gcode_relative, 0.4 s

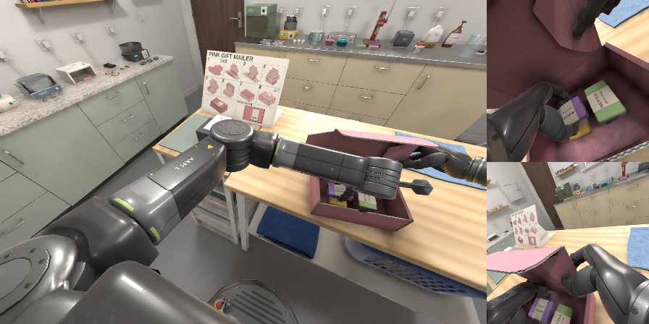R 572 -215 988, -14 84 -53, 99 17 0, 2, tips 15 38 123, 24 55 124, 7 56 123, -10 42 58, -22 41 53. L 493 -117 885, 0 0 -100, -99 -17 0, 43, tips 16 -18 124, 23 -76 125, 7 -75 125, -10 -43 56, -22 -42 51. Base. Head 24 44. Camera 98 31 1355, 61 29 -73, 41 -91 -3

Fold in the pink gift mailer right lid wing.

T1 G91 G1 X0.3 Y-0.2 Z-0.2 A0.0 B0.0 C0.0 S0.0
T1 M100 (thumb) -2.1 -11.9 5.8
T1 M100 (index) 0.8 5.6 2.2
T1 M100 (middle) -0.1 5.4 3.2
T1 M100 (ring) 0.2 1.1 -0.8
T1 M100 (little) -0.4 1.1 -1.2
T2 G91 G1 X0.0 Y-0.1 Z4.6 A0.0 B0.0 C0.0 S41.2
T2 M100 (thumb) -1.7 21.3 4.0
T2 M100 (index) 0.1 -8.2 1.0
T2 M100 (middle) 0.5 -11.2 2.5
